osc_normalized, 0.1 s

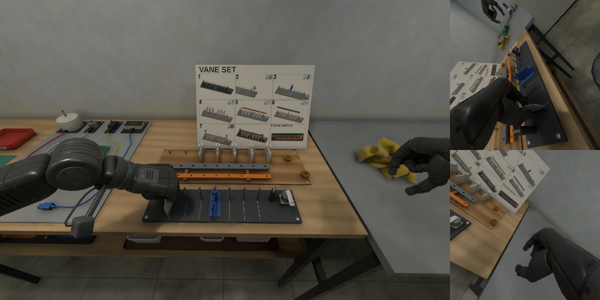R 399 -382 973, 0 -1 -100, 100 -1 0, 21, tips 15 21 124, 15 72 125, 6 43 74, -10 40 66, -21 39 59. L 422 145 864, 25 -1 -97, -14 99 -5, 0, tips 15 -33 125, 17 -50 125, 7 -45 62, -10 -43 56, -22 -42 51. Base. Head 0 32. Camera 168 -1 1265, 74 0 -67, 0 -100 0

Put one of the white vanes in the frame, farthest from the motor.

[0.000, 0.000, 0.000, 0.000, 0.000, 0.000, 0.56, 0.000, 0.000, 0.000, 0.000, 0.000, 0.000, 0.000, 0.000, 0.000, 0.000, 0.000, 0.000, 0.000, 0.000, 0.000, -0.001, 0.002, 0.006, 0.000, 0.000, 0.000, 0.79, 0.000, 0.021, 0.000, -0.007, -0.047, -0.005, 0.000, 0.000, 0.025, 0.000, 0.000, 0.006, 0.000, 0.000, 0.000, 0.000, 0.000, 0.000, 0.000, 0.000]
